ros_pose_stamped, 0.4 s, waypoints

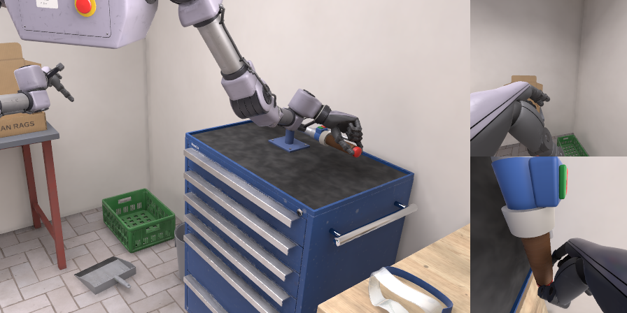R 413 -656 91, -55 -57 -61, 69 -72 5, 14, tips 15 27 124, 22 67 126, 5 45 63, -12 43 56, -28 41 51. L 361 317 196, 71 -20 -67, -55 -76 -36, 96, tips 15 12 123, 26 -105 124, 5 -106 125, -16 -106 122, -40 -102 103. Base. Camera -979 -575 638, 89 20 -40, 23 -97 5
right_pose: {position: {x: 0.4131, y: -0.6558, z: 0.0910}, orientation: {x: 0.837, y: 0.325, z: -0.399, w: 0.187}}
right_gripper: {position: 0.0136}
right_thumb: {thumb_x: 0.0151, thumb_y: 0.0271, thumb_z: 0.1245}
right_index: {index_x: 0.0222, index_y: 0.0667, index_z: 0.1256}
right_middle: {middle_x: 0.0050, middle_y: 0.0446, middle_z: 0.0629}
right_ring: {ring_x: -0.0118, ring_y: 0.0433, ring_z: 0.0558}
right_little: {little_x: -0.0278, little_y: 0.0405, little_z: 0.0506}
left_pose: {position: {x: 0.3606, y: 0.3166, z: 0.1959}, orientation: {x: -0.847, y: 0.347, z: -0.401, w: 0.049}}
left_gripper: {position: 0.0960}
left_thumb: {thumb_x: 0.0150, thumb_y: 0.0120, thumb_z: 0.1231}
left_index: {index_x: 0.0259, index_y: -0.1054, index_z: 0.1244}
left_middle: {middle_x: 0.0050, middle_y: -0.1062, middle_z: 0.1253}
left_ring: {ring_x: -0.0161, ring_y: -0.1063, ring_z: 0.1217}
left_little: {little_x: -0.0397, little_y: -0.1020, little_z: 0.1032}
base: {forward: 0.0000, left: 0.0000, turn_left: 0.000}

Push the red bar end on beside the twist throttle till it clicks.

right_pose: {position: {x: 0.4191, y: -0.6456, z: 0.0907}, orientation: {x: 0.854, y: 0.271, z: -0.330, w: 0.296}}
right_gripper: {position: 0.0001}
right_thumb: {thumb_x: 0.0229, thumb_y: 0.0659, thumb_z: 0.1071}
right_index: {index_x: 0.0192, index_y: 0.0304, index_z: 0.1074}
right_middle: {middle_x: 0.0050, middle_y: 0.0447, middle_z: 0.0629}
right_ring: {ring_x: -0.0117, ring_y: 0.0433, ring_z: 0.0558}
right_little: {little_x: -0.0276, little_y: 0.0406, little_z: 0.0507}
left_pose: {position: {x: 0.3611, y: 0.3176, z: 0.1964}, orientation: {x: -0.846, y: 0.347, z: -0.401, w: 0.049}}
base: {forward: 0.0000, left: -0.0001, turn_left: 0.000}
